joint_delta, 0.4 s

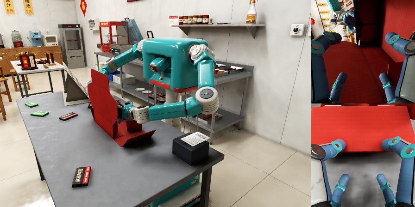R joints 40 54 -61 83 140 -50 39, 445 -173 56, 0 91 -42, 70 -30 -64, 74, tips 0 -44 123, 45 0 122, 0 44 123, -44 0 123. L joints 38 51 -55 92 142 -44 -48, 442 106 119, 3 -97 -25, -69 16 -71, 88, tips 0 51 123, 50 0 123, 0 -50 123, -52 0 123. Torso joints 474. Base. Camera 882 1049 547, -54 -77 -35, -82 58 -1

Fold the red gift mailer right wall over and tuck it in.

R490472545523497501532499t500501500i499500501m500500500r499500501 L496494494486499494499505t500505500i500500500m500500500r479500495 B500500500
